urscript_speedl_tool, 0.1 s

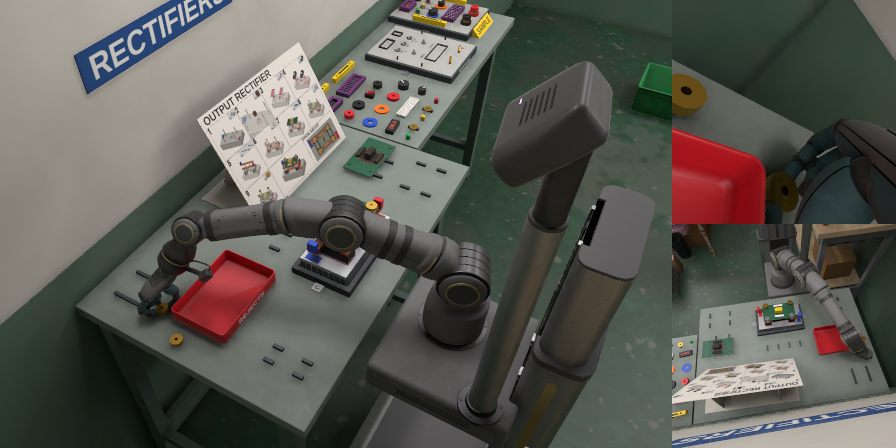R -376 1029 760, 0 100 0, -86 0 -51, 13, tips 15 21 90, 14 55 91, 5 37 60. Base. Camera 1032, 0 71 71, 100 0 0

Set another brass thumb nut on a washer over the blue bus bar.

speedl(in_tool([-0.025, -0.074, -0.195, 0.00, 0.00, -0.18]), a=5)
rq_move(255)
set_thumb([0.000, 0.000, 0.000])
set_index([0.000, 0.000, 0.000])
set_middle([0.000, 0.000, -0.010])
set_base([0.000, 0.000, 0.00])
